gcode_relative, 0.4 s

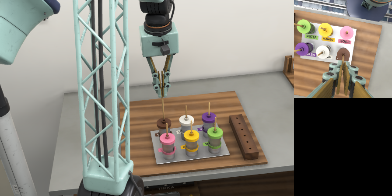R 549 -3 249, 3 1 -100, -38 93 0, 4. Base. Camera -603 -329 1047, 78 26 -57, 27 -96 -7

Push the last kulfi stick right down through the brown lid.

G91 G1 X-0.2 Y0.2 Z-30.5 A0.0 B0.0 C0.0 S0.0
